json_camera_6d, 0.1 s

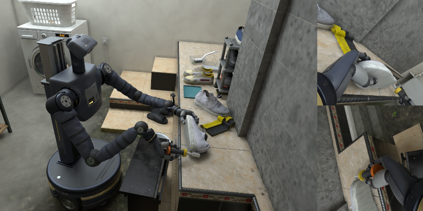R 95 238 1218, 96 11 25, -7 98 -16, 17, tips 16 31 124, 24 65 126, 6 63 125, -10 43 56, -22 42 51. L 192 101 1420, 11 60 -80, -99 4 -10, 53, tips 15 -11 125, 21 -77 125, 4 -81 125, -12 -78 122, -27 -77 109. Base. Camera 1564, 6 -85 -53
{"right": {"position": [0.095, 0.238, 1.218], "rotation": [0.261, -0.140, -0.955, -0.072, 0.984, -0.164], "gripper": 0.017, "thumb": [0.016, 0.031, 0.124], "index": [0.024, 0.065, 0.126], "middle": [0.006, 0.063, 0.125], "ring": [-0.010, 0.043, 0.056], "little": [-0.022, 0.042, 0.051]}, "left": {"position": [0.192, 0.101, 1.420], "rotation": [0.034, -0.802, -0.597, -0.994, 0.036, -0.104], "gripper": 0.053, "thumb": [0.015, -0.011, 0.125], "index": [0.021, -0.077, 0.125], "middle": [0.004, -0.081, 0.125], "ring": [-0.012, -0.078, 0.122], "little": [-0.027, -0.077, 0.109]}, "base": [0.000, 0.000, 0.000]}

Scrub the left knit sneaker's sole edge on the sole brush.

{"right": {"position": [0.084, 0.233, 1.215], "rotation": [0.269, -0.171, -0.948, -0.065, 0.979, -0.195], "gripper": 0.002, "thumb": [0.014, 0.040, 0.122], "index": [0.022, 0.053, 0.123], "middle": [0.006, 0.058, 0.124], "ring": [-0.010, 0.043, 0.055], "little": [-0.022, 0.042, 0.052]}, "left": {"position": [0.191, 0.103, 1.419], "rotation": [0.030, -0.802, -0.597, -0.994, 0.037, -0.101], "gripper": 0.038, "thumb": [0.013, -0.047, 0.116], "index": [0.020, -0.057, 0.121], "middle": [0.005, -0.071, 0.122], "ring": [-0.011, -0.073, 0.121], "little": [-0.027, -0.076, 0.109]}, "base": [0.000, 0.000, 0.000]}
